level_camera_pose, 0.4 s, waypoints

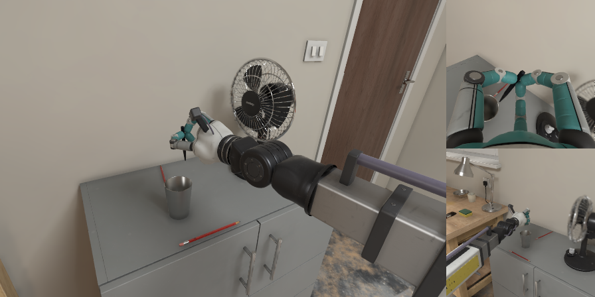R -81 233 553, -68 10 72, 72 -7 69, 5, tips 0 -15 132, 7 5 132, -7 4 132. Camera 475, 2 44 90, 100 -6 0
R480558388432510572572493569005t500500500i500500500m500500500

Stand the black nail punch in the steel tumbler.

R480571388432510572572493569000t500503499i496498497m504498497
